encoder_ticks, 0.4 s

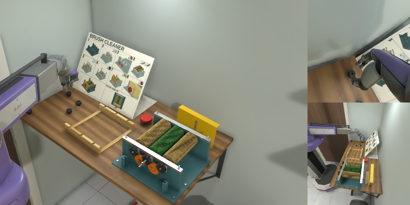R joints -31 78 172 -1 -41 2, 686 400 54, 0 0 -100, 87 50 0, 36, tips 15 22 122, 24 73 123, 6 73 123, -8 31 78, -18 32 70. Torso joints 688. Base. Camera -146 -721 955, 66 47 -59, 61 -79 5
1693,2939,172,2036,1576,2069,36,15,22,122,24,73,123,6,73,123,-8,31,78,-18,32,70,688,0,0,2048

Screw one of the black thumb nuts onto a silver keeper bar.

1694,2909,180,2035,1606,2069,36,15,22,122,24,73,123,6,73,123,-8,31,78,-18,32,70,688,0,0,2048
